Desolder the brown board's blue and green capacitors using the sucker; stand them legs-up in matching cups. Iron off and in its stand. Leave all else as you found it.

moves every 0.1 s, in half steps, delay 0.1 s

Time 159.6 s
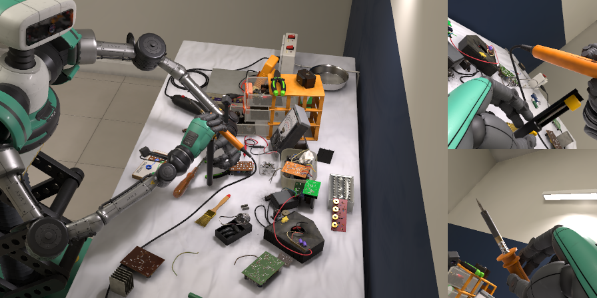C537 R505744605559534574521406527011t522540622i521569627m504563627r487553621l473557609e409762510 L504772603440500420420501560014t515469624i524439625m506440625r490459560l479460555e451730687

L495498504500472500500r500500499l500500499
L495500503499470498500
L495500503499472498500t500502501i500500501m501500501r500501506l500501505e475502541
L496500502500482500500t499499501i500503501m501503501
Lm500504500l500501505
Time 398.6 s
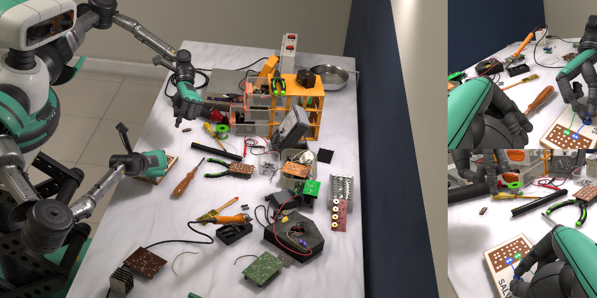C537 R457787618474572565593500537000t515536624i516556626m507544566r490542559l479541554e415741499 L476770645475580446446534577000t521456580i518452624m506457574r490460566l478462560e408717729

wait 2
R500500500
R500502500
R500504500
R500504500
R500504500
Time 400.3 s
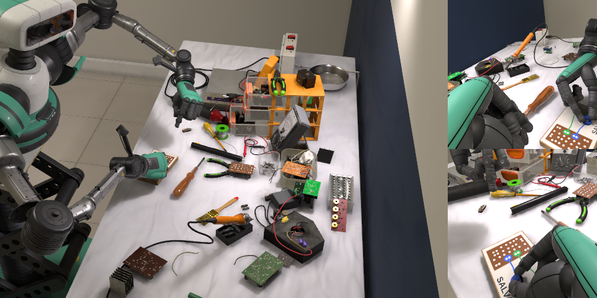C537 R457789618474572565593500537001t516534625i516557626m507544566r490542559l479541554e414742499 L476770645475580446446534577000t521456580i518452624m506457574r490460566l478462560e408717729

Rt500494499i499506499m500500502r500500502l500500502
Rt500497500i499505500m500498504r500498503l500500503
Rt499500500m500498504r500498504
Ri500501500m500499504r500498503
Rt500501500r500500502l500500502
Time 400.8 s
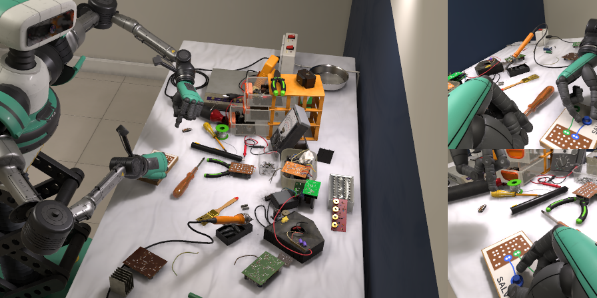C537 R457789618474572565593500537007t515530624i515563626m507542570r490540562l478540557e414742499 L476770645475580446446534577000t521456580i518452624m506457574r490460566l478462560e408717729

Rm500500502r500500502
Rm500501502r500500502
Ri500499500r500500502l500499501
hold
Rm499501501
R500490496l501499501
R504474489
R506460484
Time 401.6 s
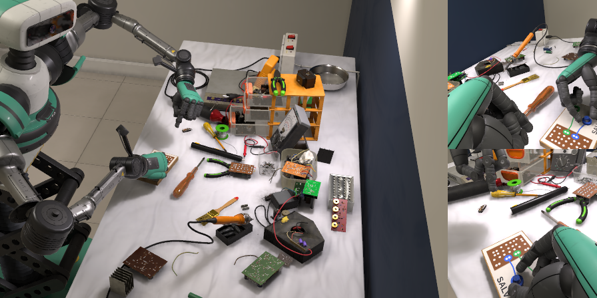C537 R457789617474572565593500537007t515531624i516562626m506543574r490540566l478539559e414742499 L476770645475580446446534577000t521456580i518452624m506457574r490460566l478462560e408717729

R506458484
R503466488e500470491
R502482495
hold
hold
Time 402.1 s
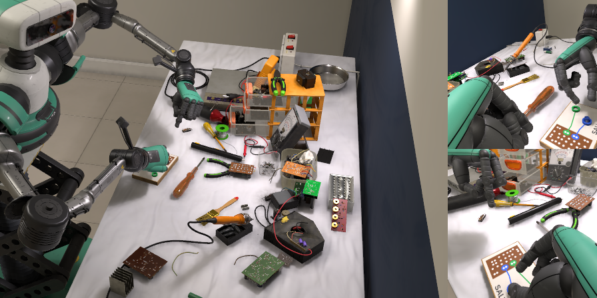C537 R458780614474572565593500537007t515531624i516562626m506544574r490540566l479539560e414735496 L476770645475580446446534577000t521456580i518452624m506457574r490460566l478462560e408716729

hold
R537496489501508502500t500505500i500495500 L528502489500490491500
R575492480503516501500 L557504479499480480500
R594490475504518500500t500505500i501494500 L569506473501476475500
R593492475504518500500t500505500i501494500 L569506473501476475500
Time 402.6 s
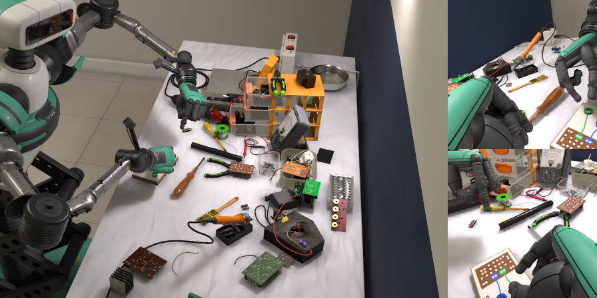C537 R466780612477571567595501532002t515534624i516559626m506544574r490540566l479539560e415735497 L482771643483582445443538573000t521456580i518452624m506457574r490460566l478462560e411716728

R593490475504520500500t500504500i501494500e518494514 L569506473499474476500
R592492478504520500500t500505500e522494518 L569506473499474474500
R594500484504518500500t500505500i500497499e526500525 L571506472499474474500
R596508492504518500500t500504499i501494498l500500499e530506534 L570508471499474474500
R595516499504516500500t500506498i501492498m501500497r500500497l500500498 L571512468500474473500
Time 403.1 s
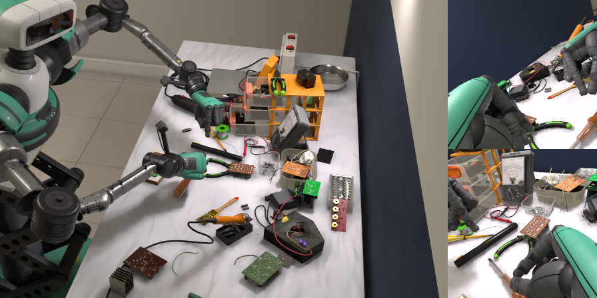C537 R491778607488568572599500516000t515540625i517553626m506544574r490540566l479539560e420734501 L502773636513582445438550560000t521456580i518452624m506457574r490460566l478462560e419718725

R591522505504514500500t500504498i501494498l500500497 L570518466500474473500
R587524509504514500500m500500497r500500497 L569526463499476476500
R583526511502514499500t500504499i500498499m500500498r500501498l500501498 L563534461499478480500
R581528512502514499500t500504499i500501500m499500500r500501500l500501500 L548542470499482485500
R579530513502512499500m500500501r500501501l500500501 L529546482499488489500
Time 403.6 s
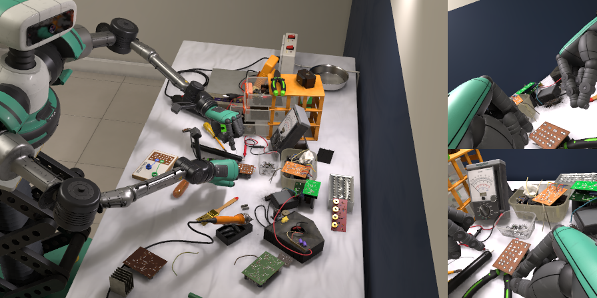C537 R515783608497565576600501504000t515538625i517549625m506544571r490540563l479539557e429738515 L520779627540577451438562548000t521456580i518452624m506457574r490460566l478462560e426736717

R566532513502508499500t500504499m500500502r500500502l500500502 L514536493
R544536512i500502500m500500502r500500502
R523528507m500500502l500500501 L502500499499498498500
R508514503
Rt500503499r500500501l500500501
